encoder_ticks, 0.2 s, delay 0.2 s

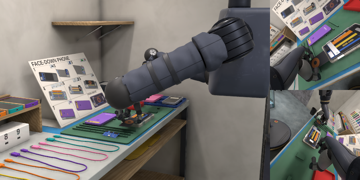R joints 14 47 -2 102 85 -95 -63, 437 -320 918, 0 0 -100, 14 99 0, 19, tips 16 23 107, 17 71 108, 6 43 74, -10 40 66, -22 39 60. L joints 63 15 -92 112 26 -90 88, 437 -49 884, -1 0 -100, -99 14 1, 23, tips 16 -21 107, 17 -73 108, 7 -44 66, -10 -42 59, -22 -41 53. Torso joints 730. Base. Camera 54 1215 1291, 27 -94 -20, -96 -27 0
2210,2587,2020,3207,3021,965,1330,19,16,23,107,17,71,108,6,43,74,-10,40,66,-22,39,60,2762,2218,1000,3321,2338,1019,3052,23,16,-21,107,17,-73,108,7,-44,66,-10,-42,59,-22,-41,53,730,0,0,2048

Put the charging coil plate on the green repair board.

2212,2588,2019,3206,3021,964,1330,19,16,22,107,17,71,108,7,43,74,-10,40,67,-21,39,60,2741,2244,981,3316,2311,1051,3053,8,17,-24,106,17,-68,106,7,-44,66,-10,-42,59,-21,-41,54,730,0,0,2048
